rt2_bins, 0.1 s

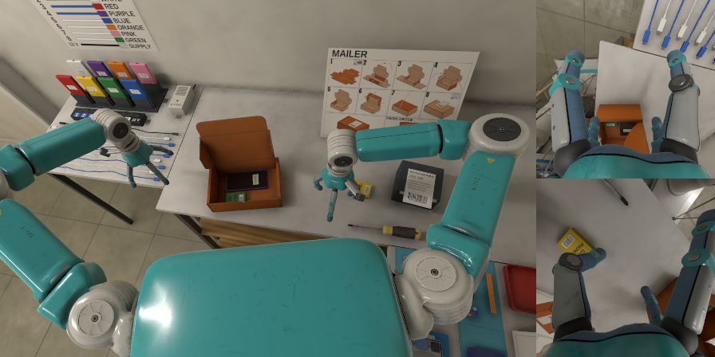R 363 -189 860, -1 1 -100, 32 95 0, 72, tips 0 -43 123, 96 0 108, 0 43 123, -96 0 109. L 477 357 919, 0 0 -100, 73 68 0, 126, tips 0 73 123, 72 0 123, 0 -73 123, -73 0 123. Base. Camera -10 -69 1653, 48 8 -87, -6 -99 -13

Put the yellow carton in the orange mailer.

0 134 112 125 128 128 125 109 128 128 128 128 128 128 128 128 128 128 128 128 128 128 128 128 128 128 0 128 128 128 128 128 128 128 128 128 128 128 128 128 128 128
